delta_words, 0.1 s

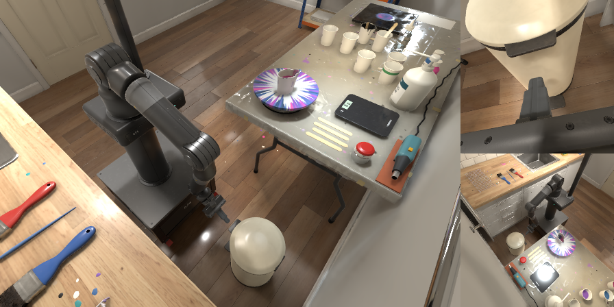R -30 1133 451, 63 58 -52, -64 1 -76, 0. Camera 1457, -1 80 61, 100 1 0

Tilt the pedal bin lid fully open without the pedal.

R right 13 up 3 near 15 tipaway 0 open 1
